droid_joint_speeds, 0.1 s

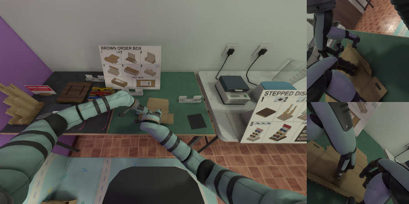R joints 27 -1 -43 97 11 -119 109, 446 -21 757, 8 -3 -100, 90 -42 9, 29, tips 13 11 90, 13 67 92, 5 37 62. L joints 56 38 -63 83 103 -59 -46, 479 58 742, 14 -1 -99, 17 99 1, 81, tips 13 11 103, 18 -90 104, 1 -86 105. Torso joints 220. Base. Head 0 45. Camera 145 -1 1341, 59 0 -80, 0 -100 0

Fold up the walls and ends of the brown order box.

[0.10, 0.01, 0.10, -0.06, 0.05, 0.04, -0.08, 0.69, 0.000, 0.000, 0.000, 0.000, 0.000, 0.000, 0.000, 0.000, 0.000, 0.00, 0.00, 0.00, 0.01, 0.00, 0.00, 0.01, 0.11, 0.000, 0.000, 0.000, 0.000, 0.000, 0.000, 0.001, -0.010, 0.000, -0.001, 0.000, 0.000, 0.00, 0.00, 0.00]
